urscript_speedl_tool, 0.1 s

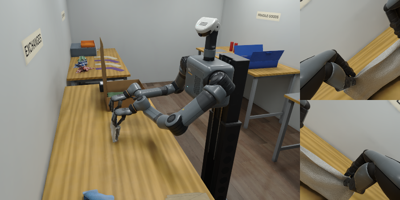R -255 736 1455, -36 93 -11, -90 -38 -23, 1, tips 17 31 123, 24 49 124, 6 47 125, -13 48 121. L -205 737 1272, -37 93 -5, 92 37 15, 0, tips 16 -34 124, 24 -51 125, 6 -50 125, -13 -48 121. Base. Camera 860, 1 41 91, 100 -1 0

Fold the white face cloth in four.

speedl(in_tool([-0.002, -0.082, 0.030, -0.04, 0.00, 0.00]), a=5) # right
rq_move(255) # right
set_thumb([0.000, 0.000, 0.000]) # right
set_index([0.000, 0.000, 0.000]) # right
set_middle([0.000, 0.000, 0.000]) # right
set_ring([0.000, 0.000, 0.000]) # right
speedl(in_tool([0.010, 0.085, 0.023, 0.06, -0.05, 0.02]), a=5) # left
rq_move(255) # left
set_thumb([0.000, 0.000, 0.000]) # left
set_index([0.000, 0.000, 0.000]) # left
set_middle([0.000, 0.000, 0.000]) # left
set_ring([0.000, 0.000, 0.000]) # left
set_base([0.000, 0.000, 0.00])
